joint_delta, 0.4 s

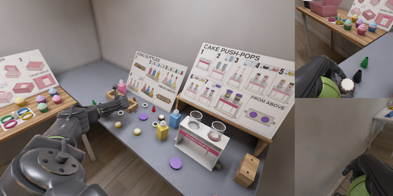R joints 42 78 -35 114 40 -77 116, 519 -452 1048, 57 19 -80, 32 -95 0, 26, tips 15 18 124, 15 75 126, 6 43 74, -10 40 66, -21 39 59. L joints 38 56 -51 52 20 -85 170, 407 717 801, 32 60 -73, 88 -47 1, 19, tips 15 -23 124, 15 -70 125, 6 -43 73, -10 -40 64, -21 -39 58. Torso joints 432. Base. Head 42 38. Camera 86 58 1414, 59 53 -61, 67 -74 0

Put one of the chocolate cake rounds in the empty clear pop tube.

Rt500499500i500500500m499500500l500500500 L500502501505501497500483t501493499i501507499m500500494r500499495l500499496 B500500500 E499500
